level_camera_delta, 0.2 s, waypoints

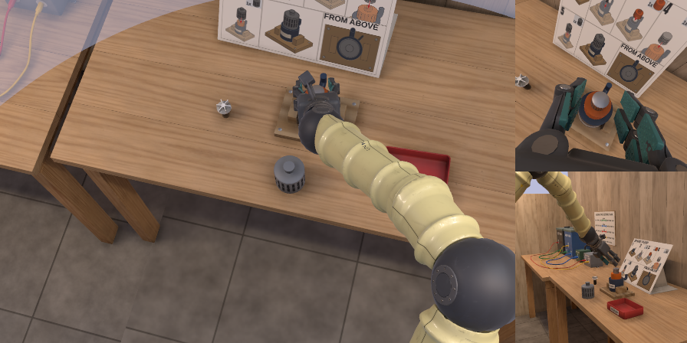R 15 1315 709, -3 69 72, 100 0 4, 56. Camera 1507, -8 92 37, 100 8 0

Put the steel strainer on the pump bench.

R503496508501500500500
